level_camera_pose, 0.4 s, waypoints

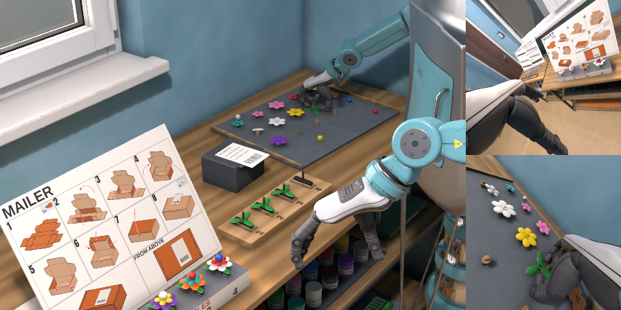R 206 967 1984, 0 100 0, -83 0 56, 17, tips 17 24 106, 17 69 107, 6 43 74. L 131 677 895, 0 100 -1, 100 0 1, 96, tips 15 12 123, 21 -106 124, 4 -106 125. Base. Camera 971, -2 49 87, 100 4 0
R551742746500600500417500556017t500500500i500500500m500500500 L533669474500600499600500501096t500500500i500500500m500500500 B500500500

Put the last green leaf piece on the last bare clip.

R551742746500600500417500556009t500505500i501494501
